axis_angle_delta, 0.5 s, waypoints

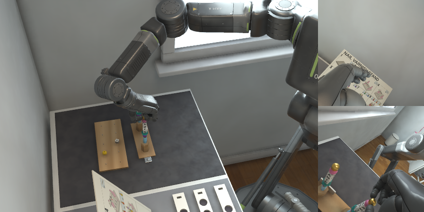R 386 -428 157, 0 0 -100, -94 33 0, 5, tips 18 33 107, 18 62 108, 6 43 74, -10 40 66, -22 39 59. L 511 105 386, -5 -98 -18, -100 5 1, 96, tips 15 12 123, 21 -106 124, 4 -106 125, -13 -107 122, -28 -104 102. Base. Camera 944 234 1088, -48 -51 -71, -73 69 0

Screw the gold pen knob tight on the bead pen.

right position: 0.1 0.0 0.0; rotation: -0.01 -0.01 -1.00 22.9; gripper: 0.0; thumb: 0.1 0.4 -0.3; index: 0.2 -0.7 -0.3; middle: 0.0 0.0 -0.2; ring: 0.0 0.0 -0.3; little: 0.1 0.0 -0.2
left position: 0.0 0.0 0.0; rotation: -0.99 -0.12 0.08 0.1
base: 0.0 0.0 0.0
